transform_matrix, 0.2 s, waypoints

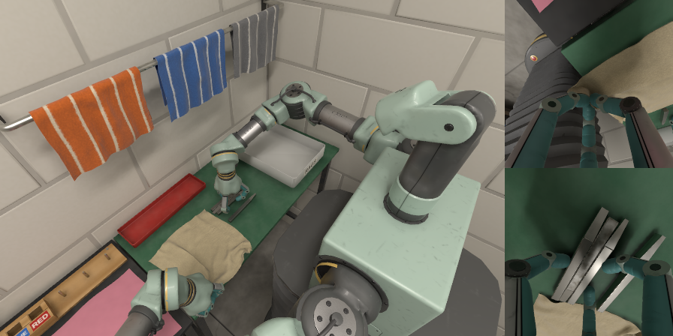R 507 -45 826, 1 0 -100, -100 7 -1, 50, tips 0 -37 138, 23 15 133, -29 18 136. L 317 237 849, -5 -37 -93, 100 -2 -4, 0, tips 0 9 144, 5 -3 142, -5 -3 141. Base. Camera 49 362 1625, 45 -53 -72, -78 -62 -3
right matrix: -0.069 -0.998 0.006 0.507 -0.998 0.069 -0.001 -0.045 0.000 -0.006 -1.000 0.826; gripper: 0.050; thumb: 0.000 -0.037 0.138; index: 0.023 0.015 0.133; middle: -0.029 0.018 0.136
left matrix: 0.004 0.999 -0.047 0.317 0.927 -0.021 -0.374 0.237 -0.374 -0.042 -0.926 0.849; gripper: 0.000; thumb: 0.000 0.009 0.144; index: 0.005 -0.003 0.142; middle: -0.005 -0.003 0.141
base: 0.000 0.000 0.000

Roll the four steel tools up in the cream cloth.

right matrix: -0.068 -0.998 0.006 0.507 -0.998 0.068 -0.001 -0.045 0.000 -0.006 -1.000 0.826; gripper: 0.033; thumb: 0.000 -0.028 0.133; index: 0.020 0.012 0.130; middle: -0.024 0.014 0.133
left gripper: 0.027; thumb: 0.000 -0.014 0.127; index: -0.022 0.012 0.117; middle: 0.021 0.012 0.117
